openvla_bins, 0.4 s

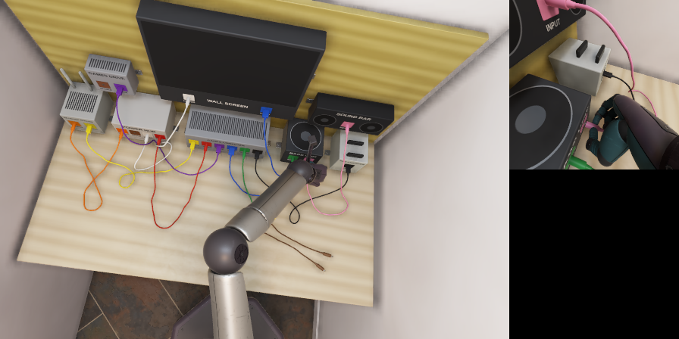R 189 -13 1199, -25 -16 95, 93 23 29, 0, tips 17 36 106, 19 56 108, 7 45 63, -10 43 56, -22 42 51. Base. Camera 1158, 11 -31 -94

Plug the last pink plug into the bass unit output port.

128 123 130 128 128 126 0 128 134 124 129 123 124 128 128 128 128 128 128 128 128 128 128 128 128
